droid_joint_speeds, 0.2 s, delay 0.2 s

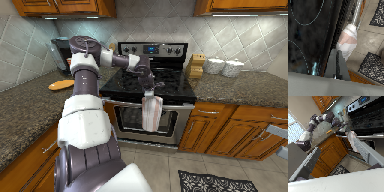R joints 60 38 -27 108 -60 36 -92, 458 -23 1104, -16 98 -7, 96 14 -25, 104. L joints -25 119 17 113 -56 -8 -97, 506 494 921, 45 22 -86, -60 -64 -48, 4. Torso joints 603. Camera 108 72 1333, 50 65 -57, 80 -61 0

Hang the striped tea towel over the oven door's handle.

[0.00, 0.00, 0.00, 0.00, 0.00, 0.00, 0.00, 0.00, -0.26, -0.08, 0.07, 0.00, 0.11, -0.18, -0.04, 1.00, 0.002]
